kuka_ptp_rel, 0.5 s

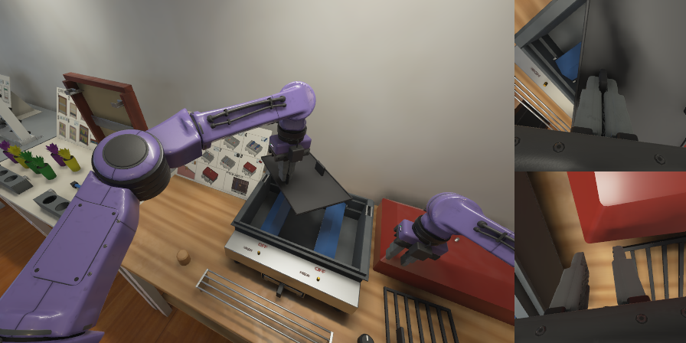R joints 85 65 88 102 -61 -94 -103, 507 -295 875, 3 12 -99, -22 -97 -12, 29. L joints 111 8 75 58 -29 -113 -64, 592 40 1039, -2 2 -100, 53 -84 -2, 7. Torso joints 718. Base. Camera 135 19 1443, 74 17 -66, 22 -98 0

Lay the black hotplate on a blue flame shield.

R: PTP_REL {A1 0.07, A2 -0.19, A3 -0.03, A4 -0.03, A5 0.00, A6 -0.11, A7 0.23}
L: PTP_REL {A1 -8.42, A2 -13.89, A3 2.76, A4 -12.86, A5 -7.45, A6 3.49, A7 -30.31}
L: GRIP(0.0)
